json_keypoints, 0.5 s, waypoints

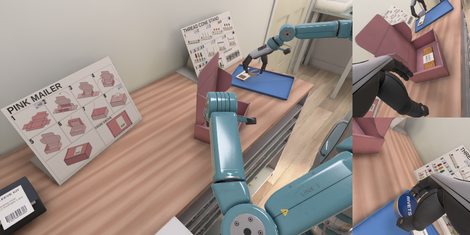R 571 -333 102, 0 0 -100, 85 53 0, 52, tips 15 13 124, 21 80 125, 3 79 125. L 439 212 153, 0 0 -100, -68 73 0, 73, tips 15 -3 124, 21 -90 125, 4 -90 125. Base. Camera 157 703 698, 51 -56 -65, -74 -67 0
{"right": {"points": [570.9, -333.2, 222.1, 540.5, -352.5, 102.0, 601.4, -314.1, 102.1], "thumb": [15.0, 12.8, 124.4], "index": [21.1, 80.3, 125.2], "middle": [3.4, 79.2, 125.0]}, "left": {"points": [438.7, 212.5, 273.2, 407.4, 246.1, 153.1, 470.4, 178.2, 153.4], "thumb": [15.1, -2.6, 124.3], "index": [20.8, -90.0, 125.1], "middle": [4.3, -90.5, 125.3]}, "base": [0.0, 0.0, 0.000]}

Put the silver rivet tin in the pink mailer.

{"right": {"points": [487.2, -147.0, 237.0, 460.1, -157.1, 117.1, 513.2, -136.5, 116.9], "thumb": [17.1, 36.8, 120.3], "index": [20.4, 62.1, 122.2], "middle": [3.8, 71.9, 123.7]}, "left": {"points": [438.6, 212.7, 273.2, 407.3, 246.2, 153.0, 470.2, 178.5, 153.3], "thumb": [15.2, -2.6, 124.3], "index": [20.7, -90.3, 125.1], "middle": [4.3, -90.9, 125.3]}}
